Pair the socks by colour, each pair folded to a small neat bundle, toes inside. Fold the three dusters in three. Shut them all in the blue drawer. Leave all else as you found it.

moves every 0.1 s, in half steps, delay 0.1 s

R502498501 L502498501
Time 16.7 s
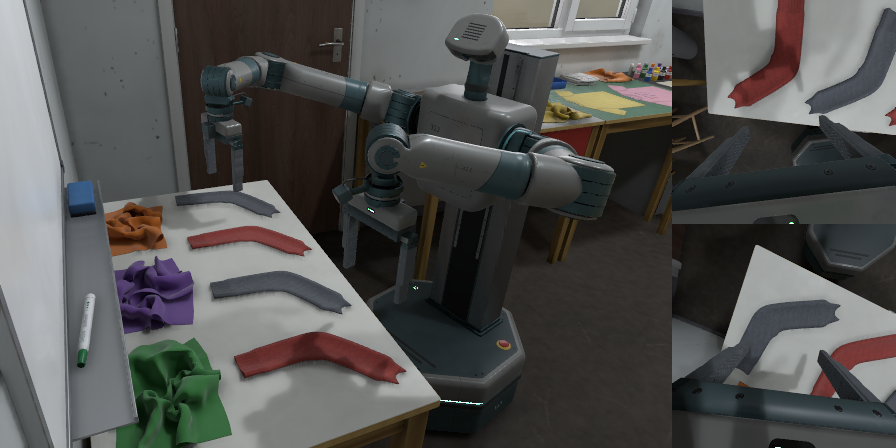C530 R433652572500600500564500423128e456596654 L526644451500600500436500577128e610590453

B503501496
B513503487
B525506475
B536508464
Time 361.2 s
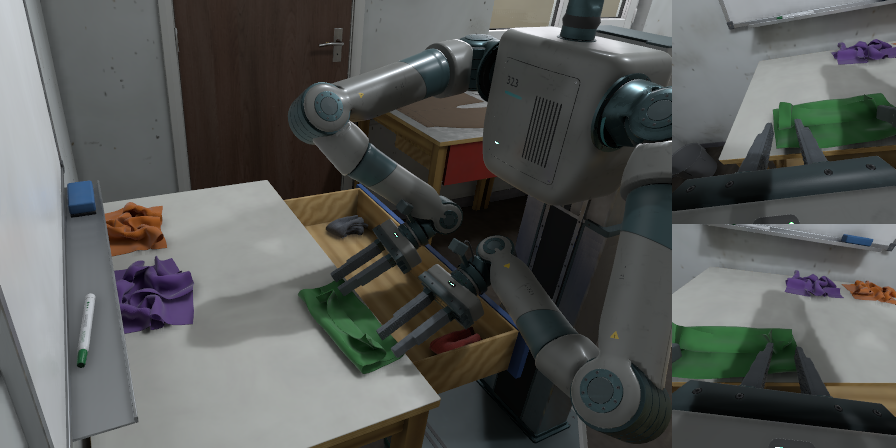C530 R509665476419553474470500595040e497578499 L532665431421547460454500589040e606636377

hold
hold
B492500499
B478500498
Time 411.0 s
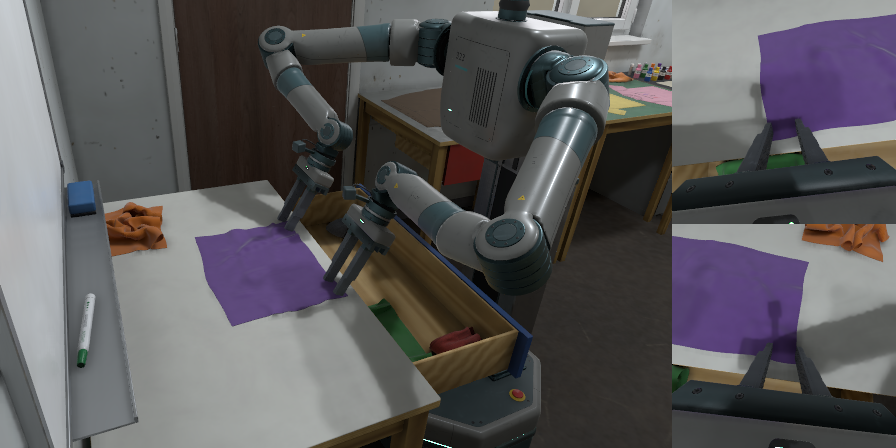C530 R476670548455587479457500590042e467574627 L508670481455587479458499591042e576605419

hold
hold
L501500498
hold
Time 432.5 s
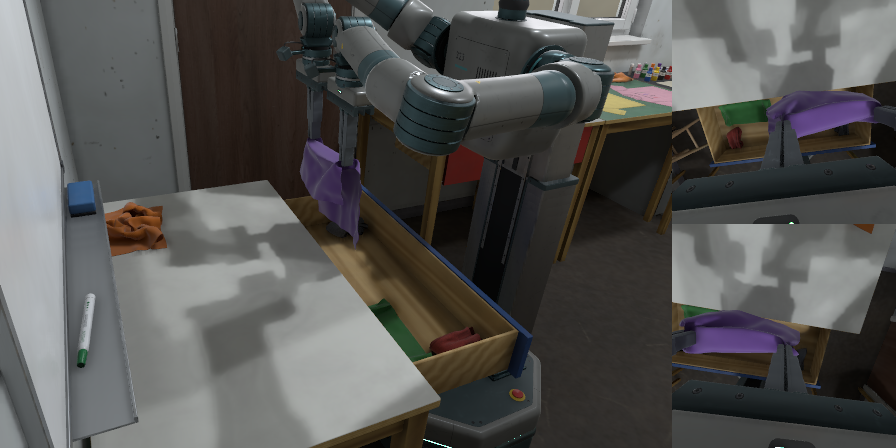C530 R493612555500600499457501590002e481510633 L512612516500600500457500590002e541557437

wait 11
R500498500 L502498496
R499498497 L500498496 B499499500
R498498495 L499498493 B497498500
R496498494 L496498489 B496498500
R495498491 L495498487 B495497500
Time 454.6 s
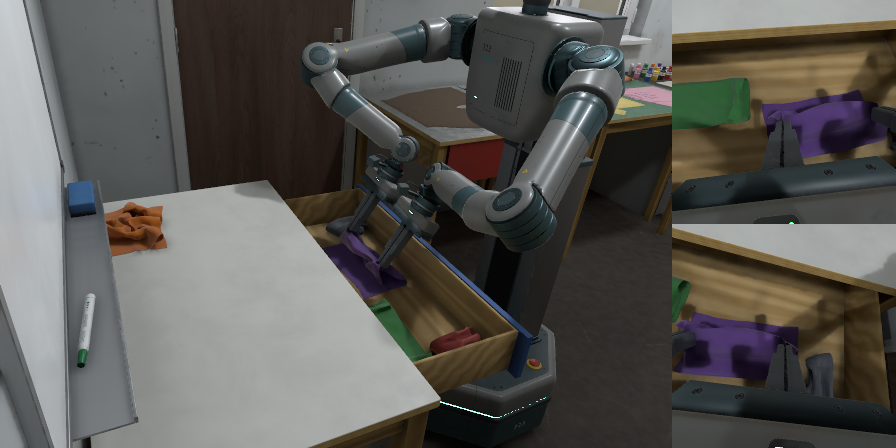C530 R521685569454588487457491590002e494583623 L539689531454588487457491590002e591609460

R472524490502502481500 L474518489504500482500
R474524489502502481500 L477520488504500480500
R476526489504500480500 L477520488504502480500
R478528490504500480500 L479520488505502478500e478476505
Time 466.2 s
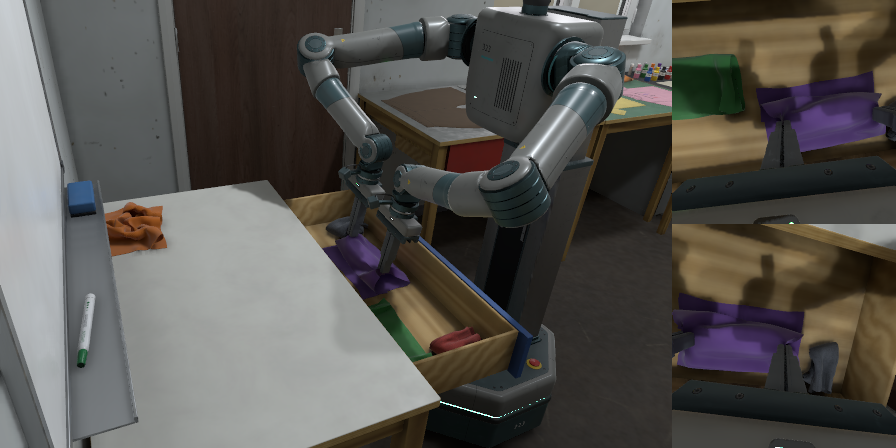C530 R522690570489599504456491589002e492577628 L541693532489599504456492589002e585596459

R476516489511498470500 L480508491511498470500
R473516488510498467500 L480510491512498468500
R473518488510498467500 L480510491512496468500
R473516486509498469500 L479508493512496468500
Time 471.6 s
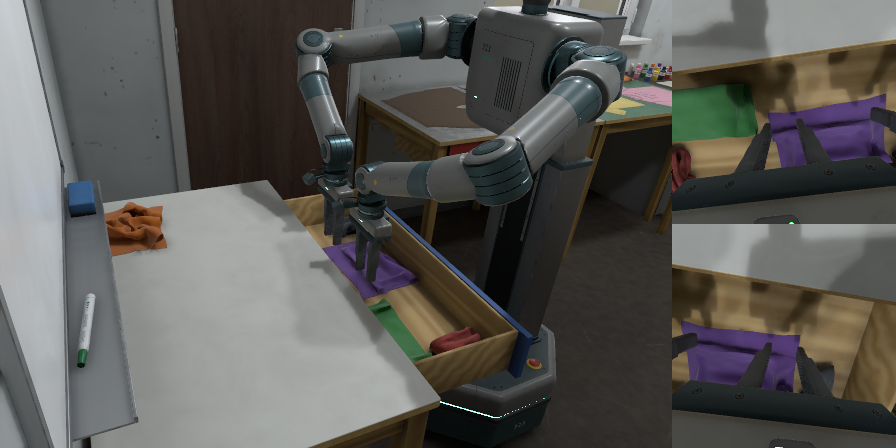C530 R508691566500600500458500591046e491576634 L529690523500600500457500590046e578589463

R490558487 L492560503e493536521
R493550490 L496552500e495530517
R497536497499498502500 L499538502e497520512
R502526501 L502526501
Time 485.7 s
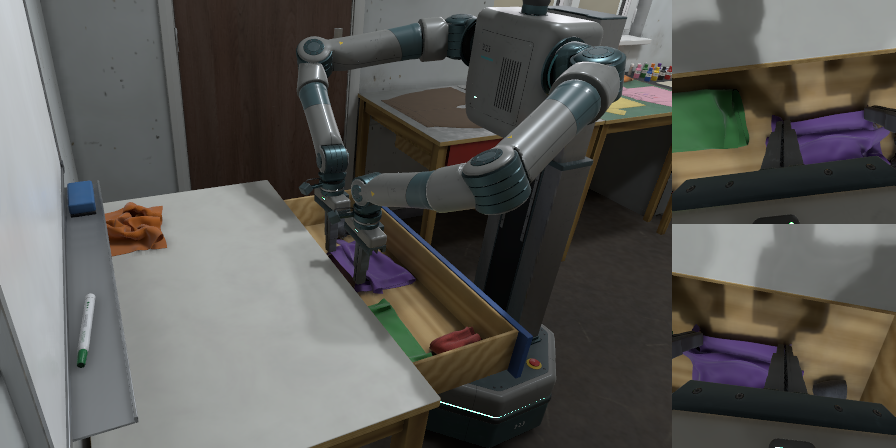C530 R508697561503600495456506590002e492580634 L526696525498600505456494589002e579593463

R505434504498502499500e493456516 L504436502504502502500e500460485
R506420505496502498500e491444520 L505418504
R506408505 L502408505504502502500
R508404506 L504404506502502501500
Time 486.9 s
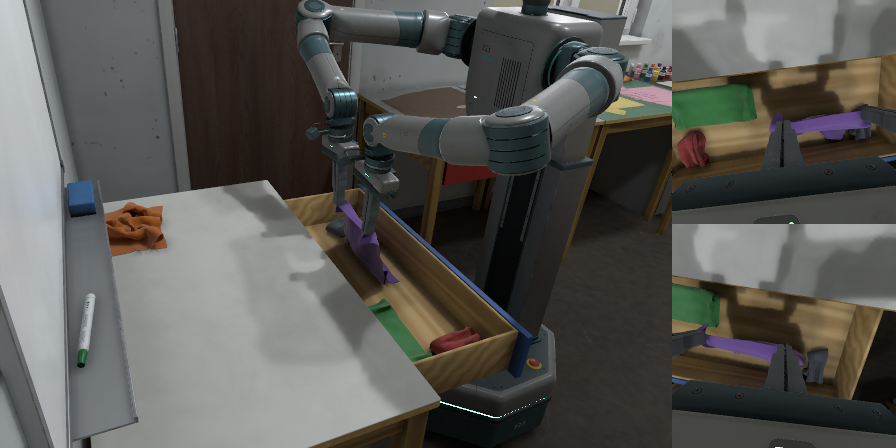C530 R512658564503600492458509590002e490555644 L529657527496600508457491590002e581570456

R521420512 L524418511
R524420511e506444516 L524420511
R526420511 L526420511
R527418514 L527420512
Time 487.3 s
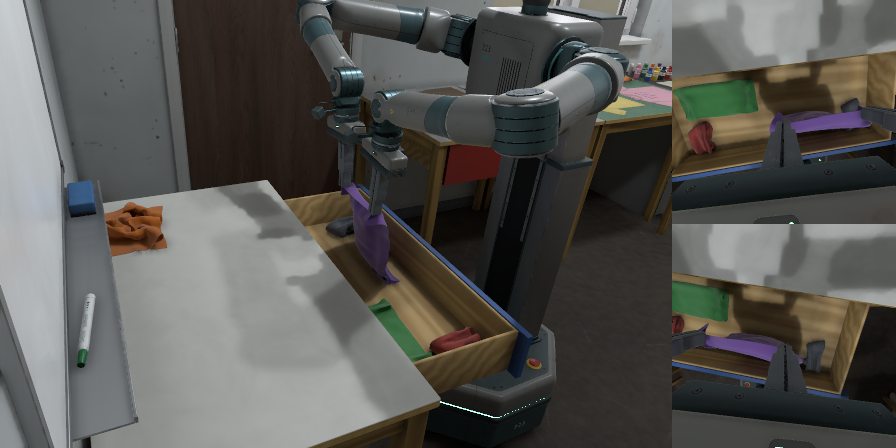C530 R515645565503600492458509590002e491546647 L533645529496600508457491590002e582562454

R530416516 L531416514
R532414516 L535416515
R536414518 L537412516
R538414519e515446515 L538414517
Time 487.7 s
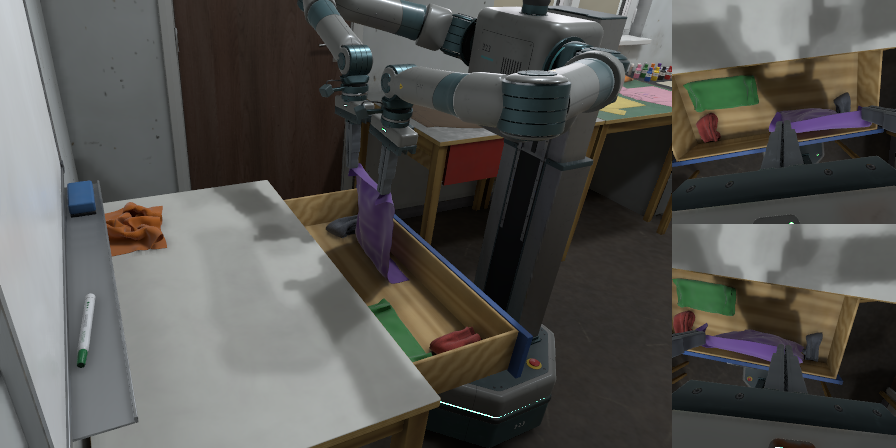C530 R520632568503600492458509590002e493537650 L538631531496600508457491590002e583554454

R538418519e517442516 L538416517
R537420516e516450514 L537422516
R535428515e515454515 L535428515
R531436514 L531436514
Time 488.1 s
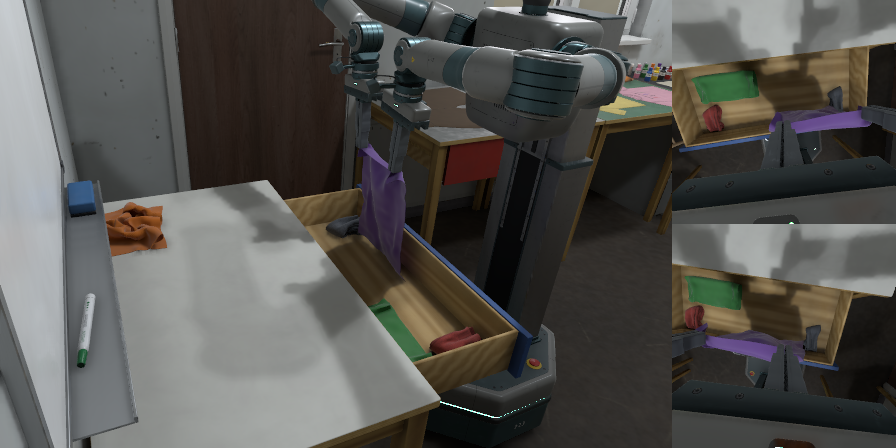C530 R526619570503600492458509590002e496528652 L543619534496600508457491590002e585546454

R525448513 L526448511
R519460511 L520460509
R514474508 L513474506
hold
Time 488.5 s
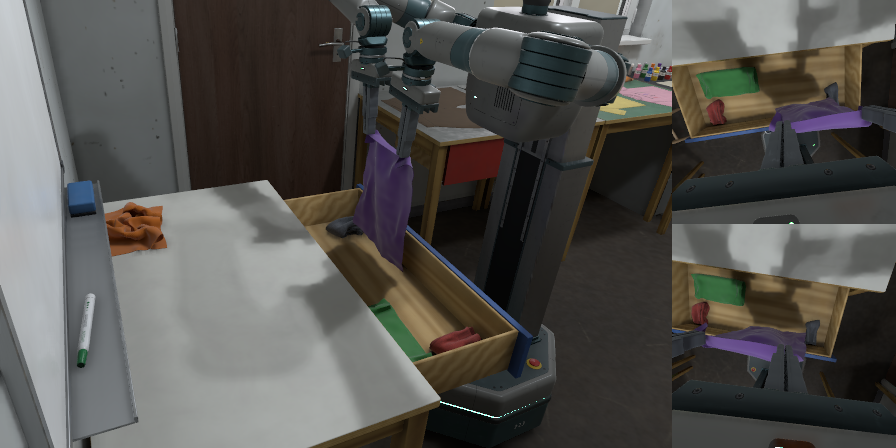C530 R529612572503600492458509590002e497524654 L546612535496600508457491590002e586541454

R504494502
hold
hold
hold
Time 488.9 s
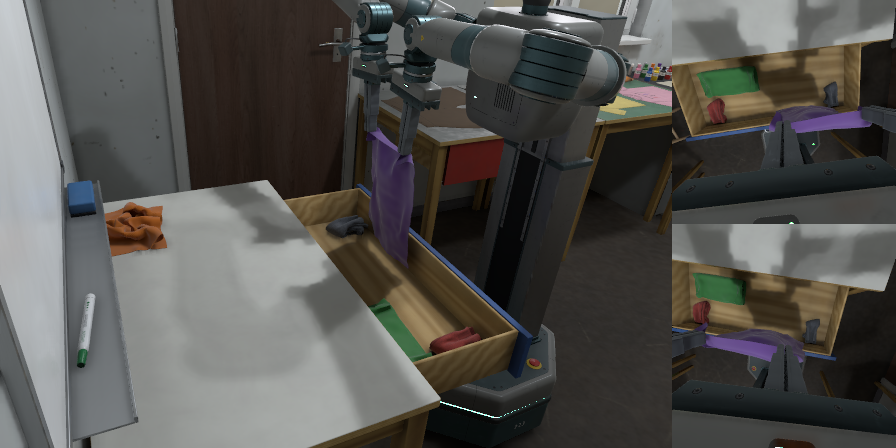C530 R529611572504600492458509590002e497524654 L547611535496600508457491590002e586541454

hold
hold
hold
hold
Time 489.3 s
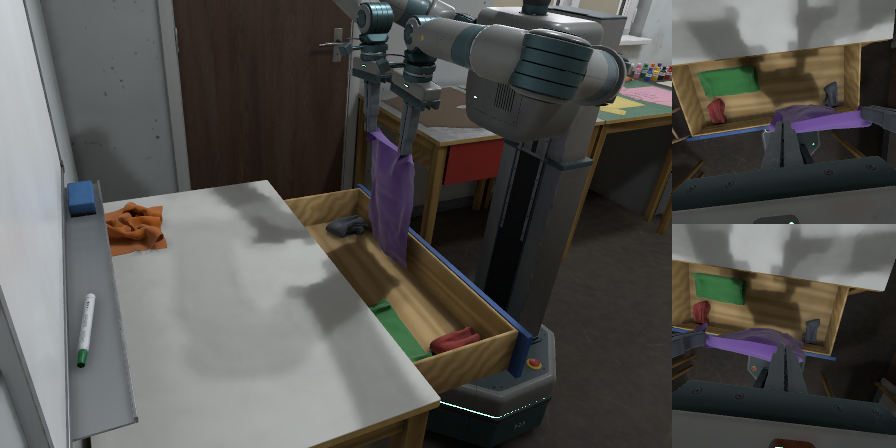C530 R529611572504600492458509590002e497524654 L547611535496600508457491590002e586541454

hold
hold
hold
hold
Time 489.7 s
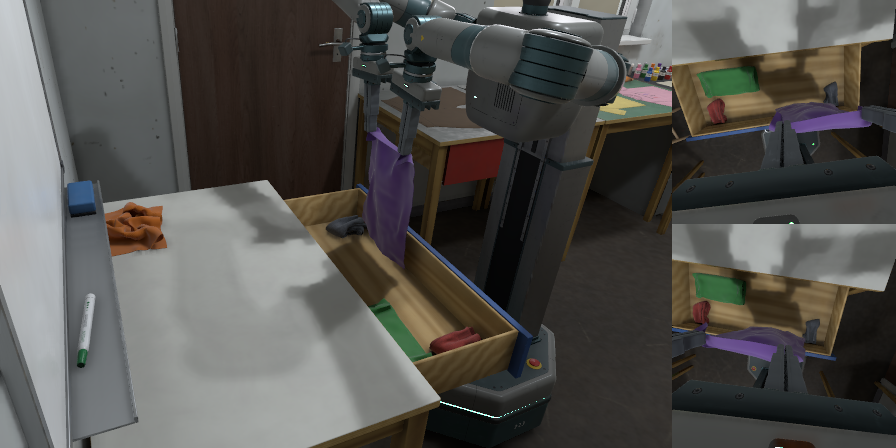C530 R529612572504600492458509590002e497524654 L547611535496600508457491590002e586541454

hold
hold
hold
hold
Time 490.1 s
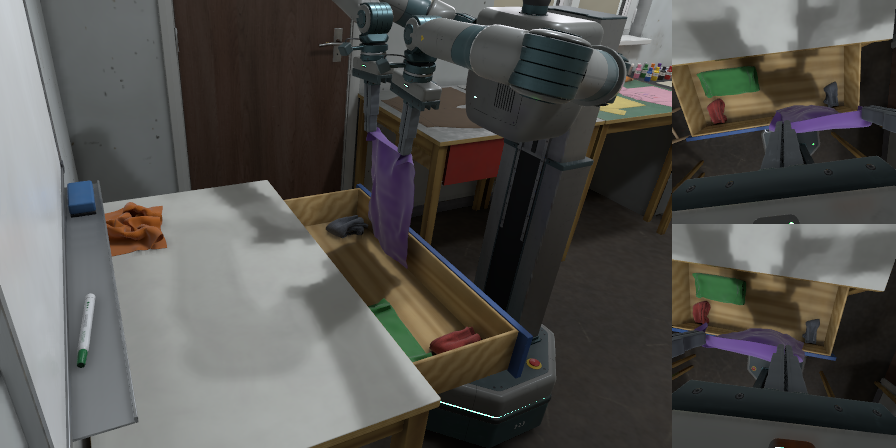C530 R529612572504600492458509590002e497524654 L547611535496600508457491590002e586541454

hold
hold
hold
hold
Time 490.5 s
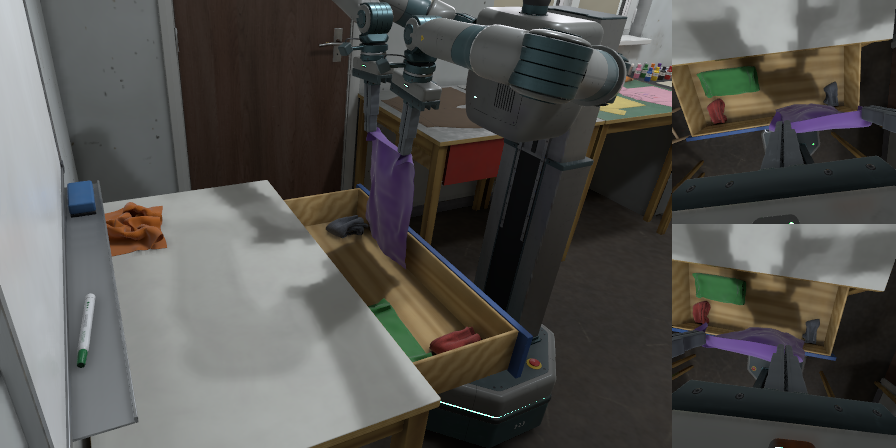C530 R529612572504600492458509590002e497524654 L547611535496600508457491590002e586541454

hold
hold
R502510501498500499500 L503506499498500499500
R501524498495500498500 L501516498495500498500
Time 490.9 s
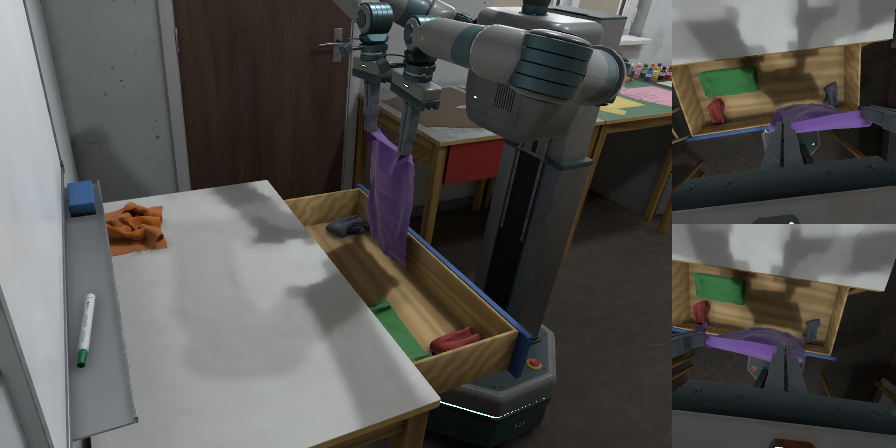C530 R529612572504600492458509590002e497524654 L547611535496600508457492590002e586541454

R499540497491500496500 L499528497491500496500e481502513
R497550497489500495500 L497536497489500495500
R495554498489500495500 L495538498489500495500
R494554495491500496500 L492538494491500496500
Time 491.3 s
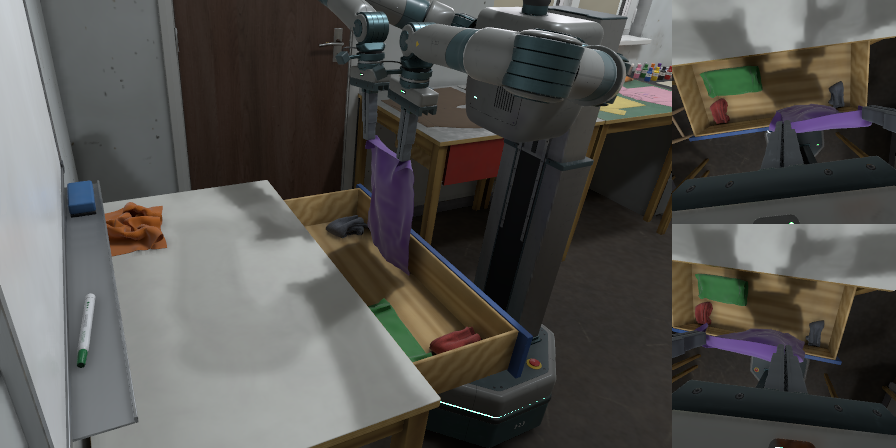C530 R528619571506599487458514590002e495530656 L546617535499600503457497590002e583541457

R486548492 L484536491
R475542487 L475534487
R459534479e491526490 L459532479
R444530473e492524488 L444530473
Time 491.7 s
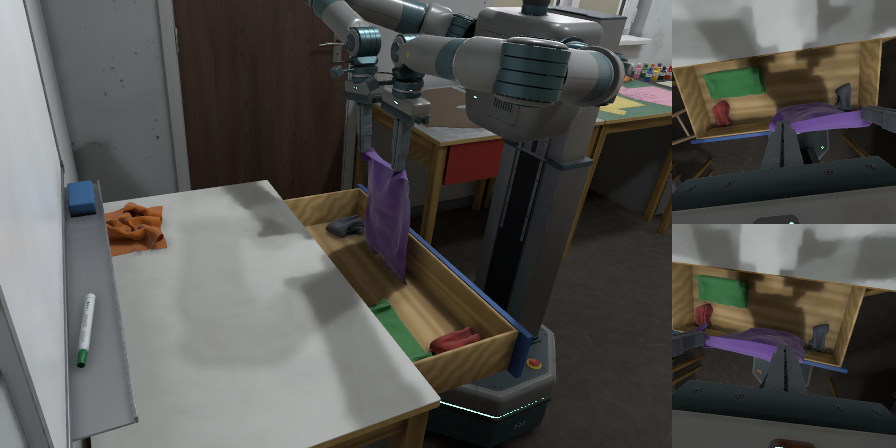C530 R525626569508599485458517589002e493537657 L542622533500600500457500590002e580545458

R437528470e492522488 L438530468
R432530470 L434530466
R434530471 L435530469
R438532472 L439532471
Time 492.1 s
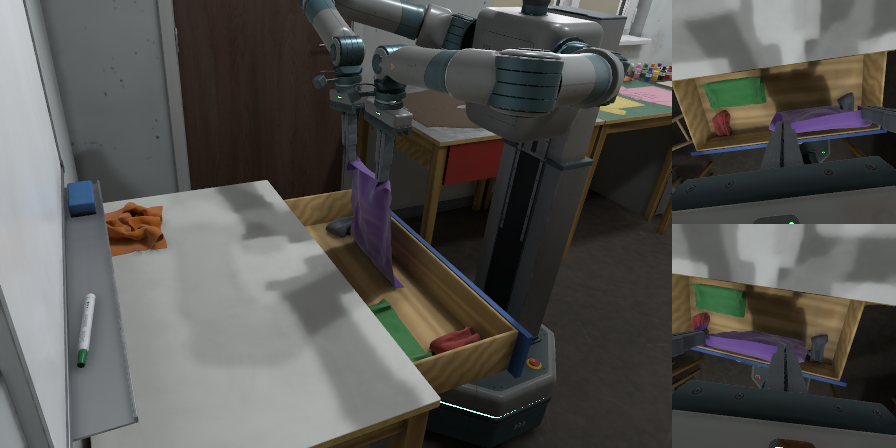C530 R514631564508599485458517589002e492540654 L532627528501600501457500590002e579549458

R442532474 L442532472
R444532473 L444534473
R444534473 L444534473
R444534473 L444534473
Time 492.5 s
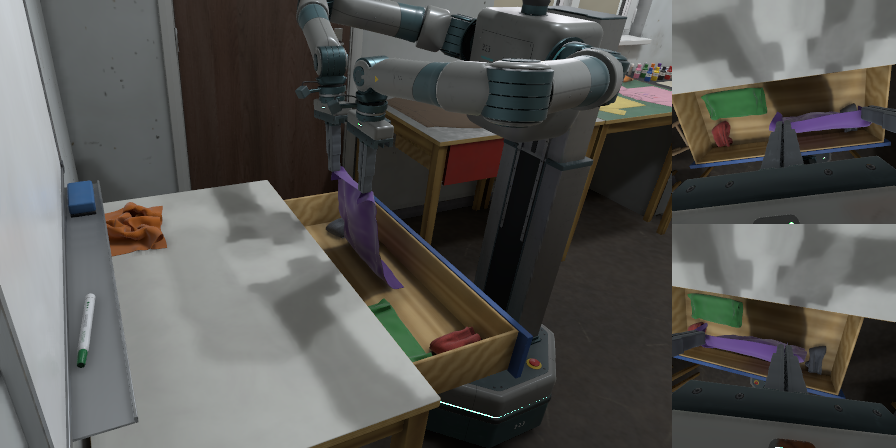C530 R505637560508599485458517589002e491545651 L522633523501600501457500590002e577554459

R445534476 L447534472
R447532476e496526474 L448534475e484520512
R447532476 L448532475
R447532476 L448532475
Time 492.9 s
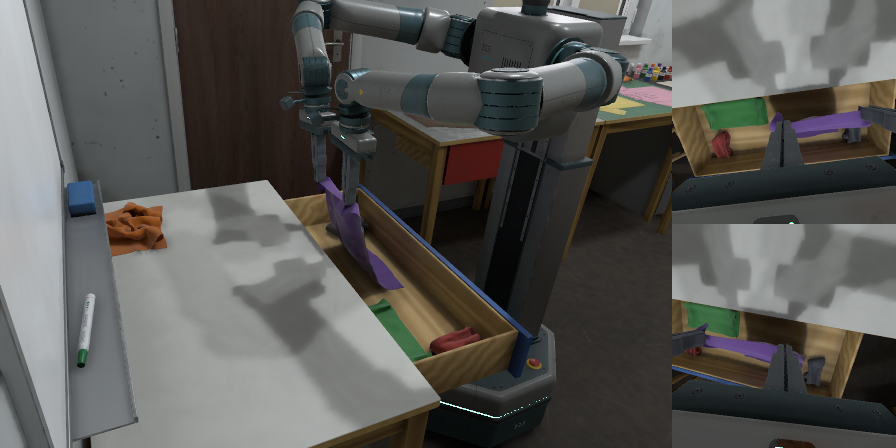C530 R496642556508599485458517589002e491550647 L513639519501600501457500590002e574557461

R447534476 L448534475
R448536475 L448536475
R450534475 L450534475
R453532477 L455532478
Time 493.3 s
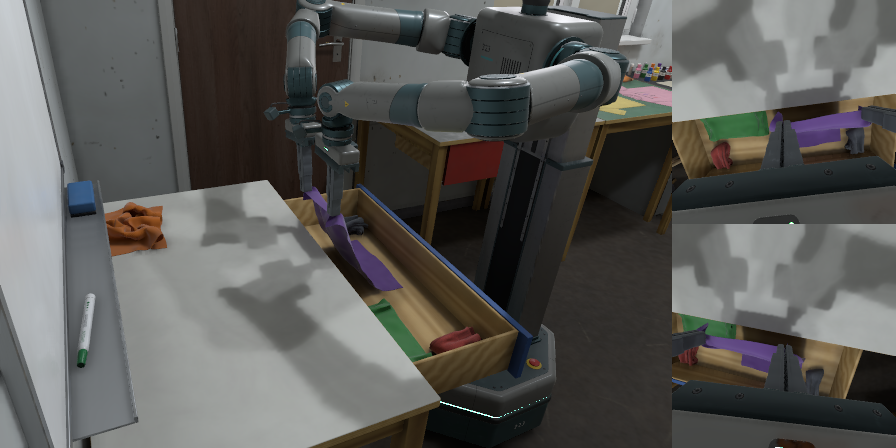C530 R487648552508599485458517589002e490555642 L505644515501600501457500590002e571561464

R462526483 L462526481
R471520487 L472518485
R482512492 L483510490
R491504496
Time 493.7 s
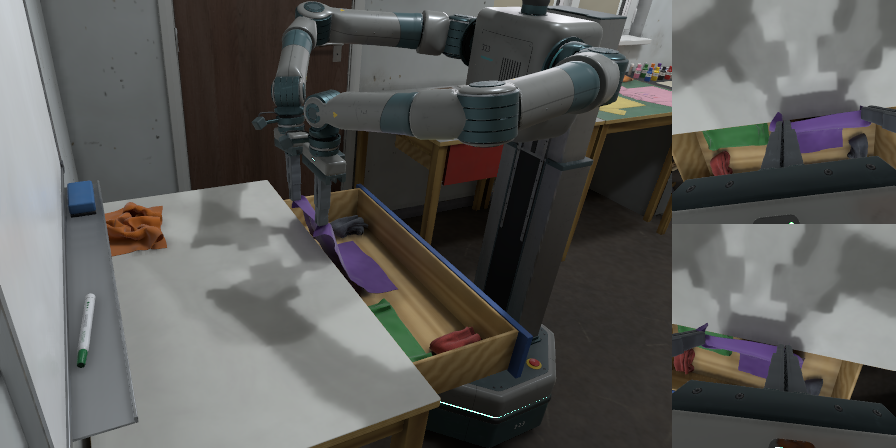C530 R482652549508599485458517589002e490558639 L499648512500600501457500590002e569564466

hold
hold
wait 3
R491498496 L491500496
R476500489 L476502489
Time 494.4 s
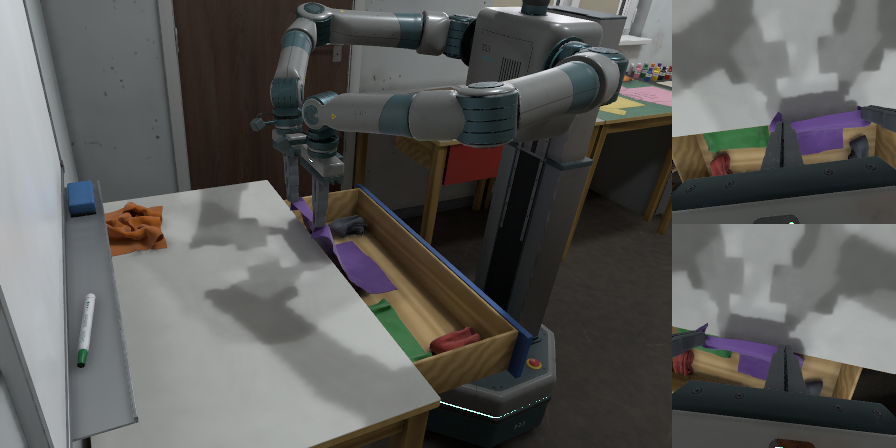C530 R481653549507599485458517589002e490558639 L499649512500600500457500590002e569564467

R460502482 L461504480
R449506477 L448504475
R442506474 L442506472e470506537
R442506474 L442504472e466508542
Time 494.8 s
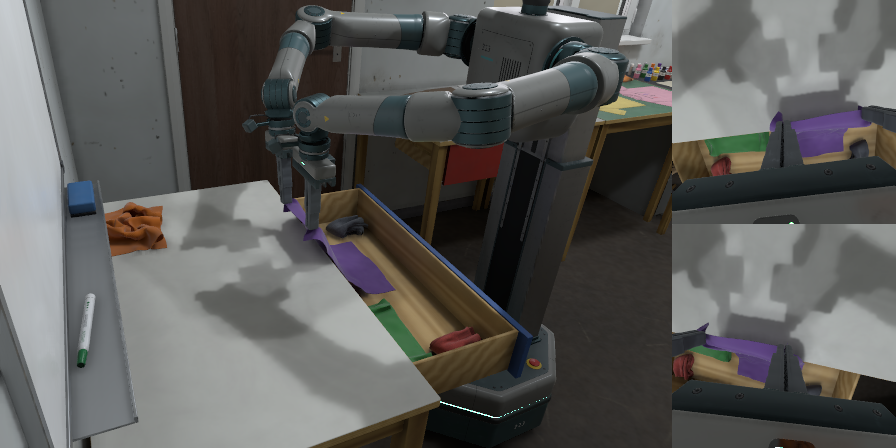C530 R475653546508599485458517589002e490561634 L492649509501600501457500590002e566566470

R450504475 L450504475
R460504482 L461502480
R474500489499500502500 L475502487
R487498494
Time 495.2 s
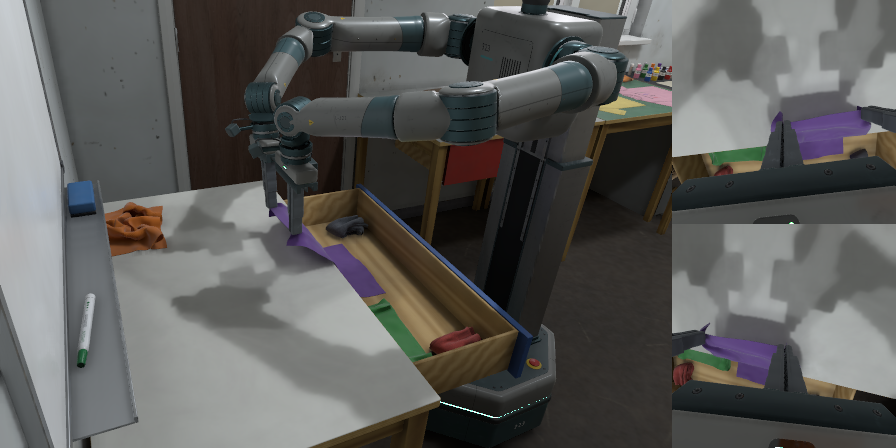C530 R467655542508599485458517589002e491564629 L484650505501600501457500590002e562567475

hold
hold
hold
hold
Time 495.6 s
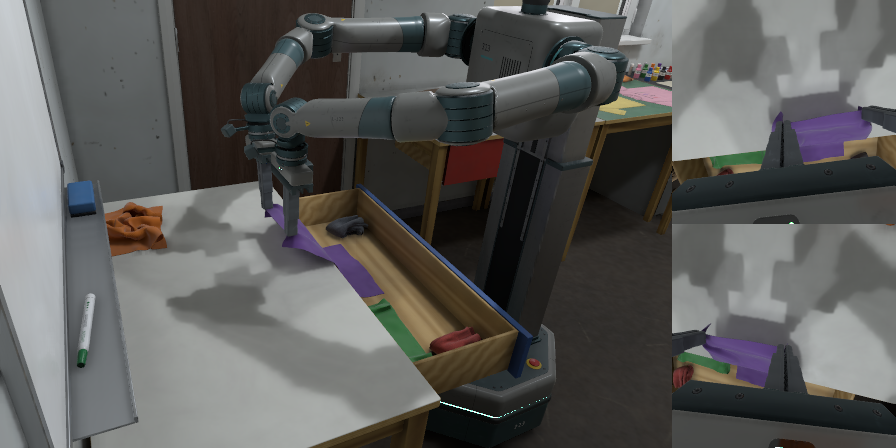C530 R466654541507598484458517589002e491564628 L483651505500600500457500590002e562567475

R489498495 L489498495
R478498490 L478496490
R469496486 L472496485
R471498487 L472496485
R485496494 L488496492
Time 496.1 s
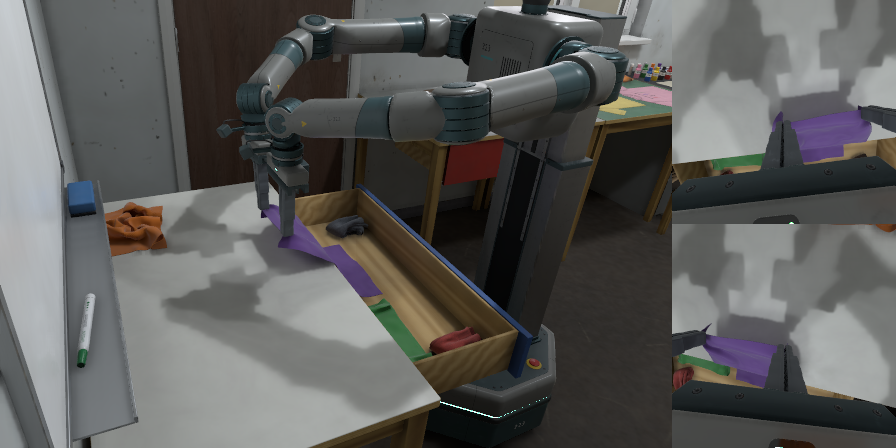C530 R462654540508598485458517589002e492565624 L479651503500600501457500590002e560568479

R505498502 L505498502
R527498512 L527498512
R545498522 L544498519
R558500528 L557500525e526494466
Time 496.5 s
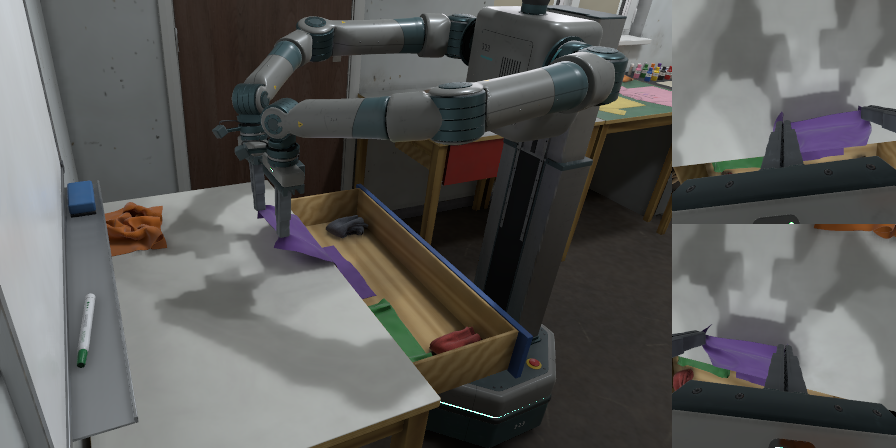C530 R463655540507599484458517589002e492564627 L480651503500600500457500590002e561568477

R565502531 L566502529e527494464
R565504531e495486537 L568504530e523494469
R563504530 L566506529
R560508527 L562510528
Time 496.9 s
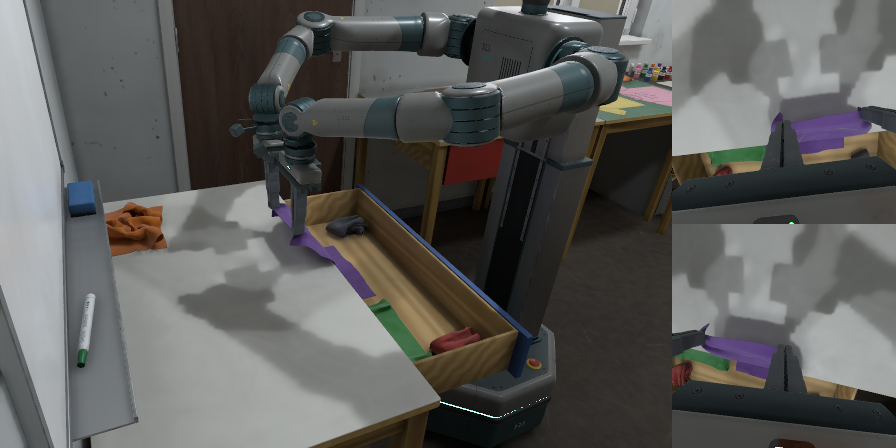C530 R472655544507599484458517589002e490561634 L489651508499600500457500590002e566566471

R556516527 L557516525
R553526524 L553526524
R550534525 L551534523
R550542525 L550542525
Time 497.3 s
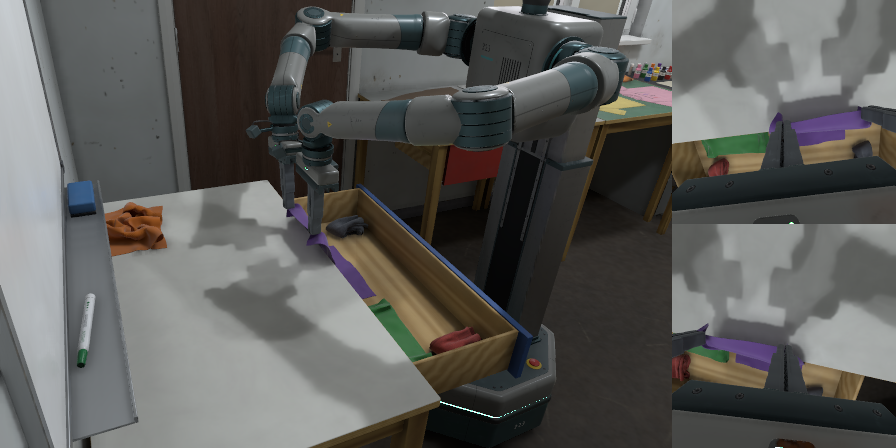C530 R481658548507599484458517589002e490561638 L498654512500600500457500590002e569568467

R549546524 L549546522
R549546522 L548548521
R548546521 L548546521e507522494
R545544522 L548544521
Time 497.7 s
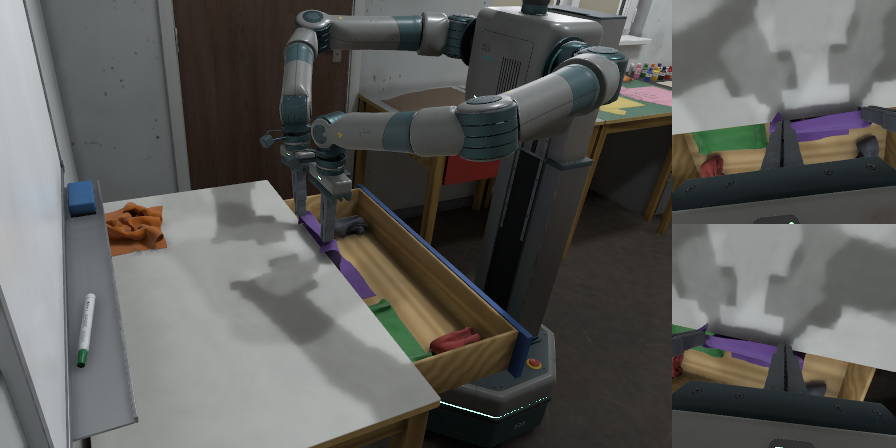C530 R488666552507599484458517589002e490565640 L505662515500600500457500590002e571572465

R545542522 L546540520
R547542523e500518504 L546540520
R548542521 L546542520
R546540520 L546540520
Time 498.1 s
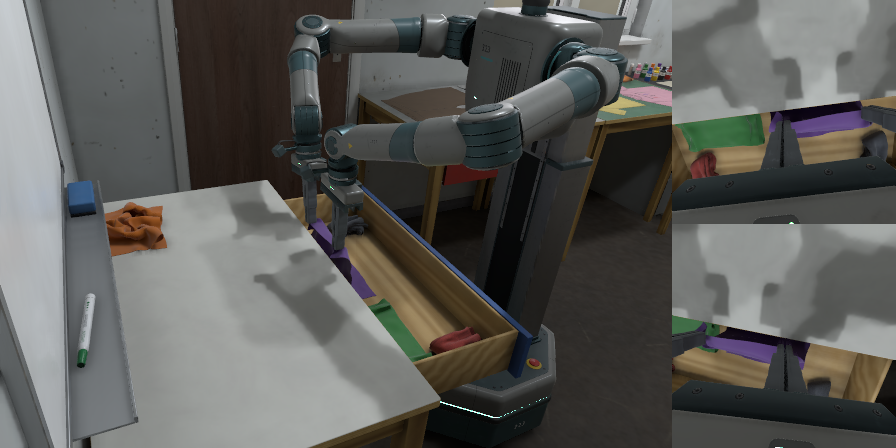C530 R495673555507599484458517589002e490568642 L512669519500600500457500590002e572575464

R540536518 L542538519
R534530517 L535530515
R527522514 L527522512
R518514508 L518514508
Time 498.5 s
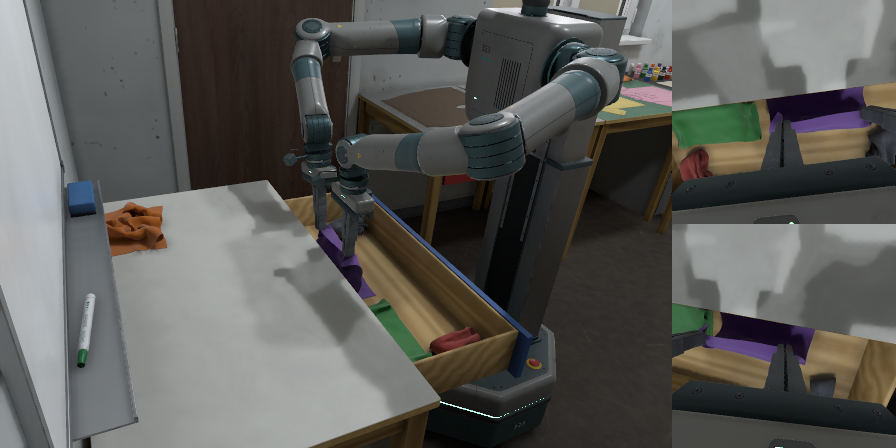C530 R501679558507599484458517589002e490570643 L518675521500600500457500590002e574579463

R511506505
hold
hold
hold
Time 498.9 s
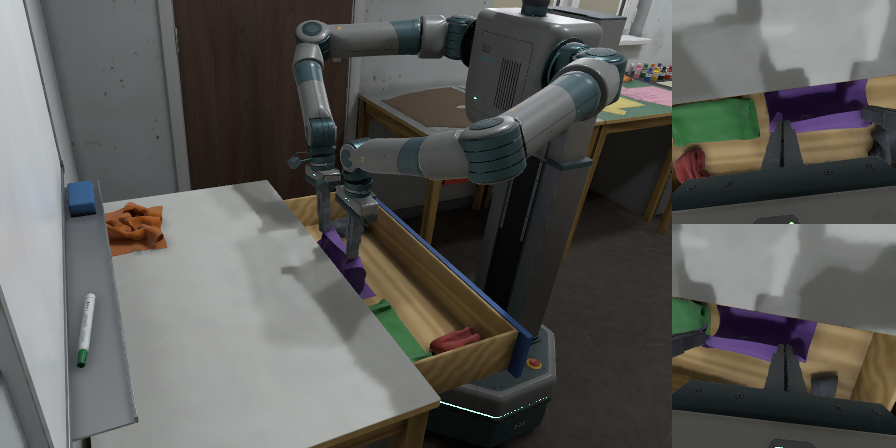C530 R503680559507599484458517589002e490571643 L520676522500600500457500590002e574579463

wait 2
R518498508 L518498508
R534498517 L535498515
R547498523 L548498521
R549498524 L549498522
R537498516 L537498516
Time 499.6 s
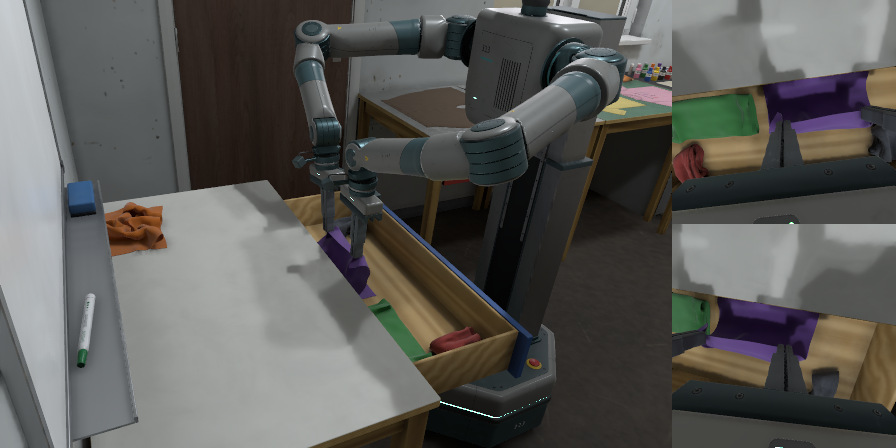C530 R507680561507599484458517589002e490571645 L525676525500600500457500590002e575580462

R522498510
hold
hold
L504498502
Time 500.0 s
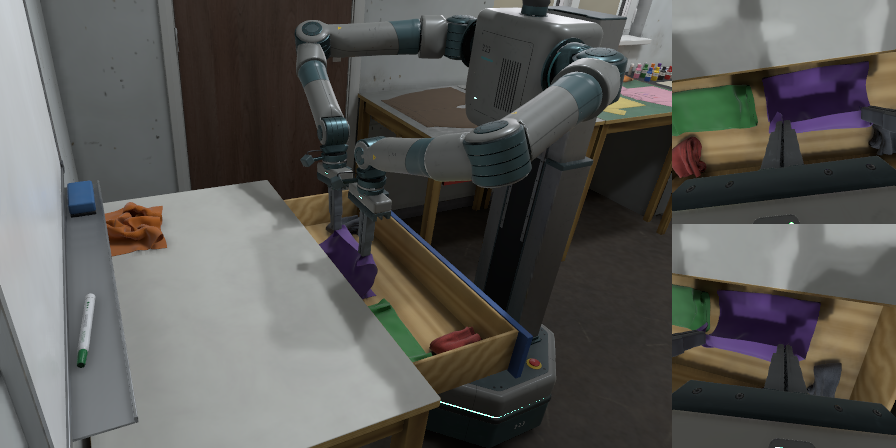C530 R511680562507599484458517589002e490571645 L528676526500600500457500590002e576580462

hold
hold
hold
R507504503 L507504503e496498505
R513512506 L513512506
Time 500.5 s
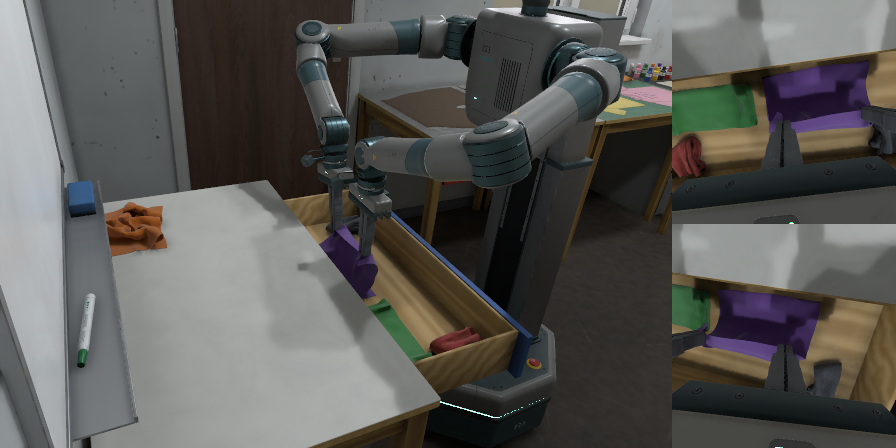C530 R511680563507599484458517589002e490571645 L528676526500600500457500590002e576580462

R509522504499500502500 L509522504499500502500
R500530500500500504500 L501532498499500506500
R487536494500500509500 L488540492500500509500
R480538491500500511500e503524477 L481544489500502511500
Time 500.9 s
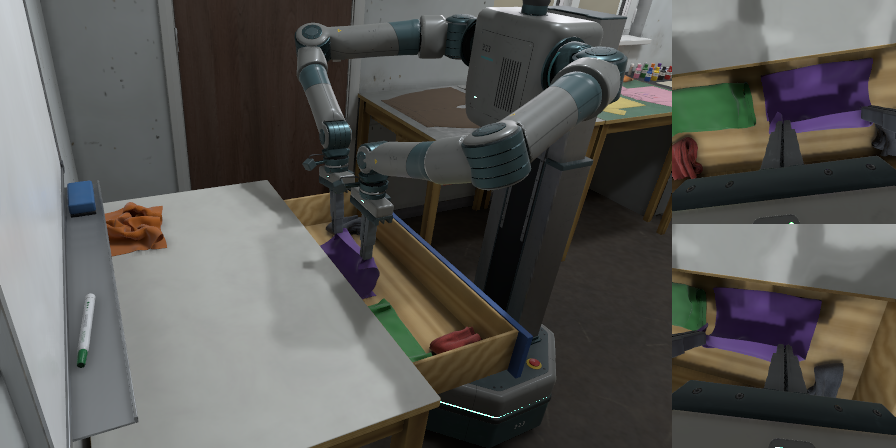C530 R511684563506599485458516589002e490574644 L528681526498600500457499590002e576583462

R474536489499502513500e503522477 L475542487499502513500
R473532488499502513500e503518477 L473538486499502513500
R471528487499500513500 L470534484499500513500
R467526485499500513500 L468530484499500513500
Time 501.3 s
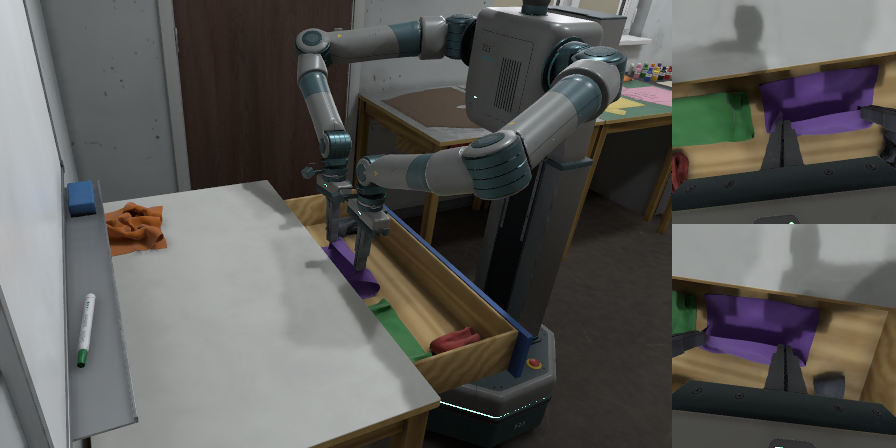C530 R507690561499599484457514589002e491577641 L524687524492600500458497591002e577587462

R465524485499500513500 L466530483499500513500
R465524485499502513500 L466530483499500513500
R465524485499500513500 L466530483499500513500
R465526485499500513500 L466532483499500513500
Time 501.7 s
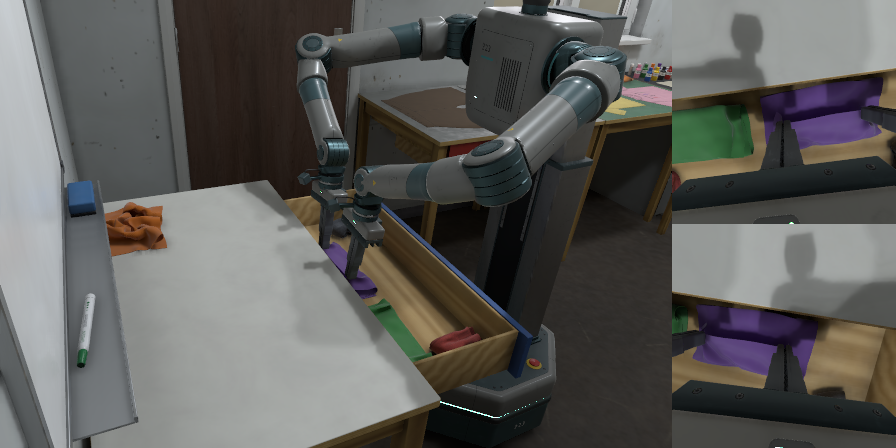C530 R501694558493598484456512589002e492580638 L518693521485599500458494591002e578590463

R463526484500500511500 L465532485500500511500
R465526485500500511500e506518472 L465530485500500511500
R471522487500500509500 L469528486498500510500
R476518489499500508500 L477522488499500508500
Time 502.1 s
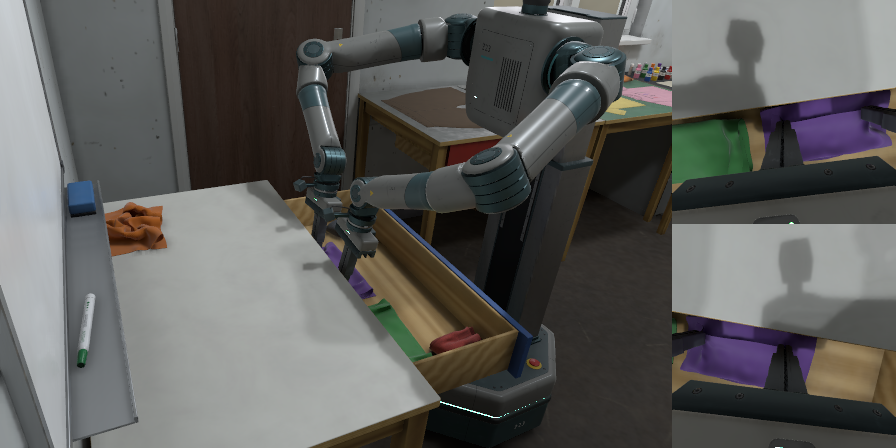C530 R495699555488598484456509589002e492583635 L513698519480598499459492591002e578594464

R485510494 L486514492
R493504497 Le496502505
L499504497499500502500
hold
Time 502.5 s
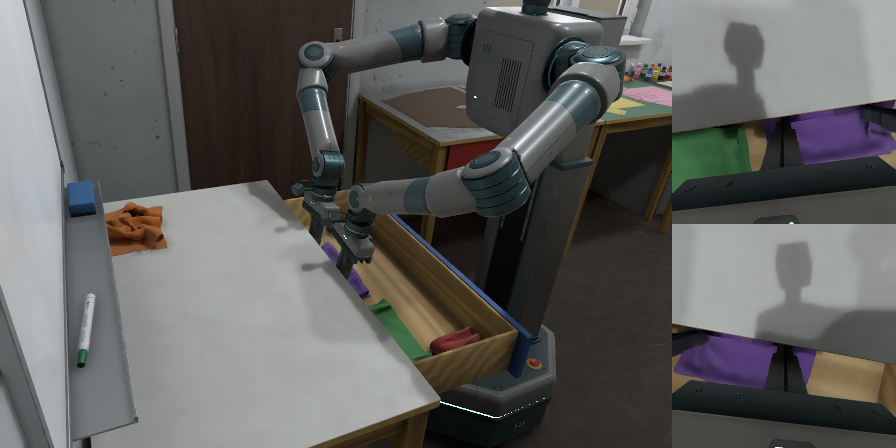C530 R493700554485597483456509589002e493584634 L511699518478598499459491591002e578595464

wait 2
L500500500
hold
R498502499502500501500 L498504499498500499500
R496504498504502502510 L496506498496500498510
R496504500505502502507 L497506497495498498507
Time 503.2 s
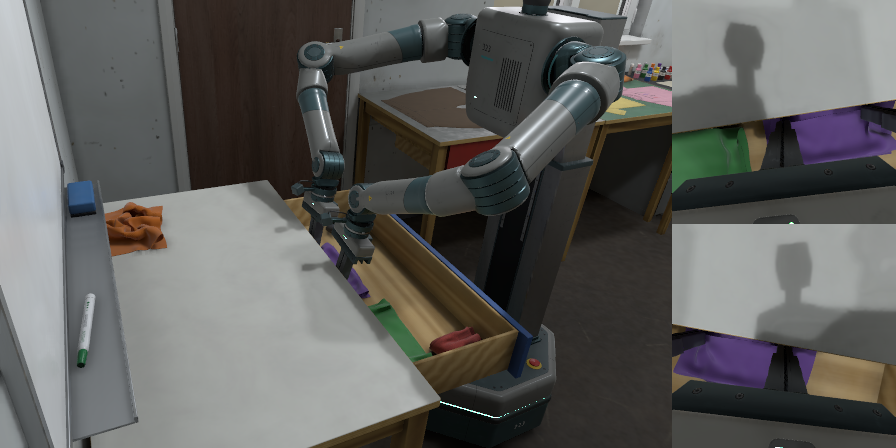C530 R493700554485597483456509589004e493584633 L511700518478598499459492591002e578595464

R497502503505502502504 L500506496495498498506
R497500507505502504500 L503500493494498499500
R496500514505502504509 L507498490494498499510
R495500515505500502500 L508498486495498498500
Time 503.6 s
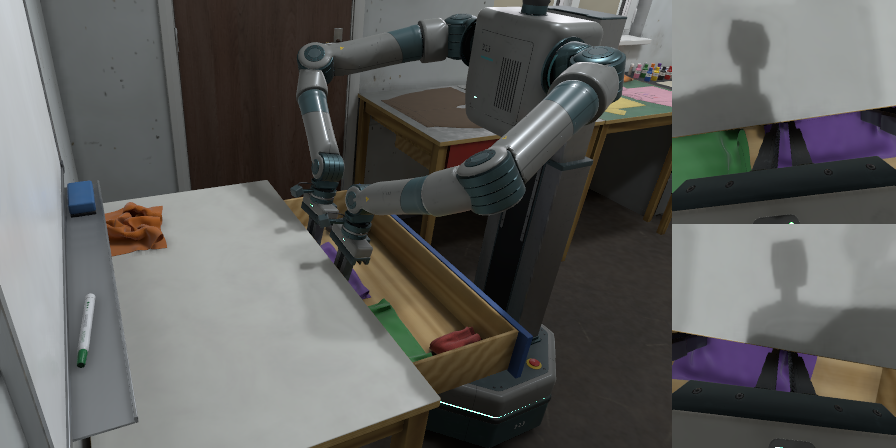C530 R492701555484598486457505590025e493584632 L510701517479598496458495591026e577595466

R495500517505500502508 L509498484495500498508
R493500516505500502500 L509498484495500498500
R495500517505502502509 L509498484495500498508
R495498515 L508498488
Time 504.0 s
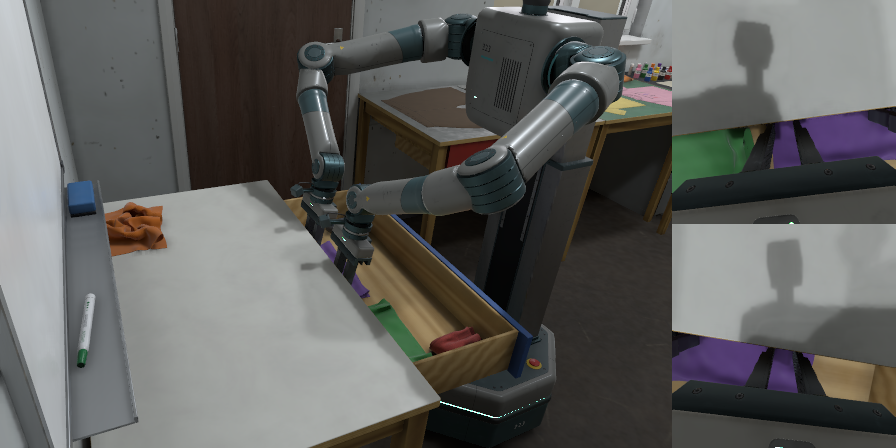C530 R491701557482598489457502590042e493584632 L512701514480598493458498591042e577594465

R497498512504502502500 L506498492496498498500
L504498495
hold
hold
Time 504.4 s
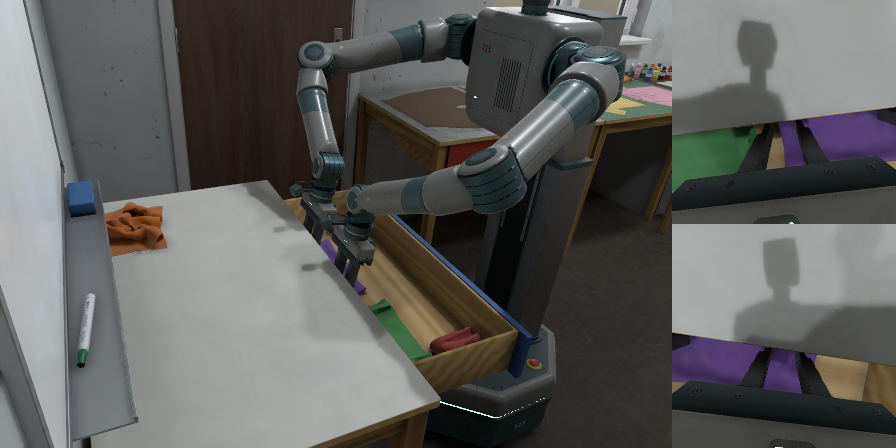C530 R490701559481598491457500591042e493584632 L512701513481598491457500590042e577594465

hold
R505486504500500500504 L505484502500500500504
R508470506 L509470504
R512452508e492466512 L514452504
R516436509e491454511 L517438505e504460482
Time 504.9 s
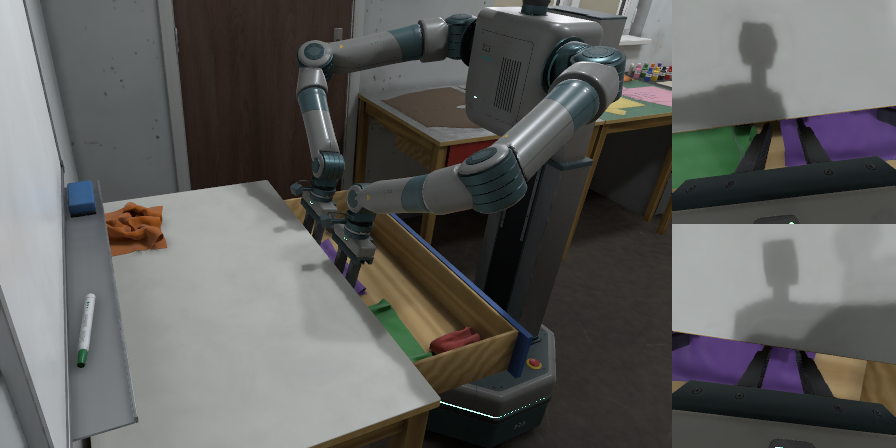C530 R491699559481598491458500591046e492581633 L513698513481598491457500590046e577592464

R521416512499500502500e490440517 L522416510499500502500e503448479
R527398514498500504500e489432524 L528398510498500504500e507438475
R528392515498500505500e490430526 L529392513498500505500e509438475
R529398513498500505500e493436525 L529398513
